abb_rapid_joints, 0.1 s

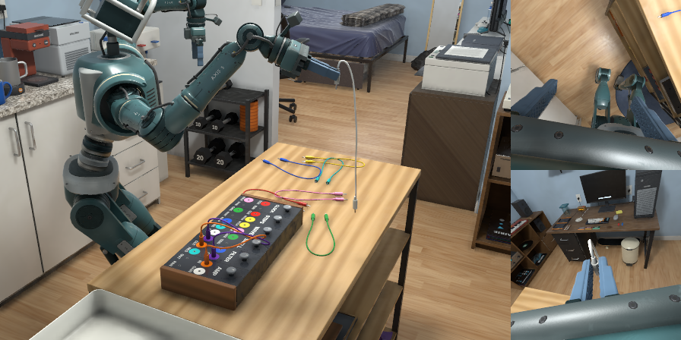R joints 105 79 -60 81 63 -70 17, 513 -618 1301, 86 -34 -37, -37 -93 -1, 11. L joints -20 126 52 115 -48 96 -130, 331 252 1152, 0 0 -100, 0 -100 0, 110. Torso joints 360. Base. Camera 21 -1800 1621, 23 88 -41, 97 -25 1
T_ROB_R: MoveAbsJ [105.4,78.9,-59.5,80.9,63.0,-70.2,17.1], vmax, fine, tool0;
T_ROB_R: g_MoveTo 10.6;
T_ROB_L: MoveAbsJ [-20.2,126.1,51.7,115.3,-48.2,96.1,-129.7], vmax, fine, tool0;
T_ROB_L: g_MoveTo 110.0;
Set_torso [360.2];
Set_base [0.0,0.0,0.0];

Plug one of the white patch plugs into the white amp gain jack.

T_ROB_R: g_MoveTo 0.0;
Set_base [-0.1,0.1,0.0];
